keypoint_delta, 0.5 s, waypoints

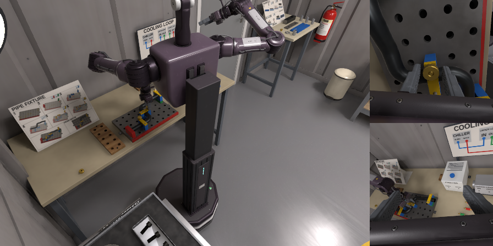R 119 559 1463, -85 50 16, 36 33 87, 110. L -250 1031 1210, 0 100 0, 49 0 -87, 37. Base. Camera 1126, 0 70 71, 100 0 0

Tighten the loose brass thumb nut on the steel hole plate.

R500500500 L499501500529499553471499448 B500500500
